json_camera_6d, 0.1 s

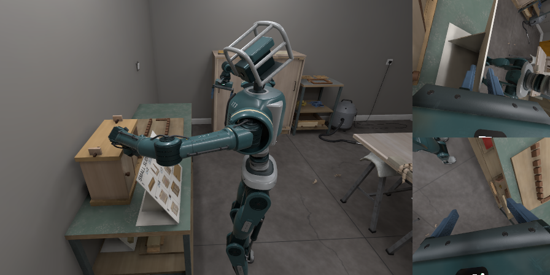R 98 -258 1494, -16 85 51, -97 -23 9, 110. L -274 75 1085, 40 40 82, 87 -46 -20, 26. Base. Camera 840, 0 -87 -49
{"right": {"position": [0.098, -0.258, 1.494], "rotation": [-0.193, 0.482, -0.855, -0.969, -0.231, 0.088], "gripper": 0.110}, "left": {"position": [-0.274, 0.075, 1.085], "rotation": [-0.299, -0.794, 0.530, 0.865, -0.460, -0.201], "gripper": 0.026}, "base": [0.000, 0.000, 0.000]}

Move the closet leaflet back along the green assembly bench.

{"right": {"position": [0.098, -0.258, 1.494], "rotation": [-0.193, 0.482, -0.855, -0.969, -0.231, 0.088], "gripper": 0.110}, "left": {"position": [-0.274, 0.075, 1.085], "rotation": [-0.300, -0.794, 0.529, 0.864, -0.461, -0.202], "gripper": 0.040}, "base": [0.000, 0.000, 0.000]}
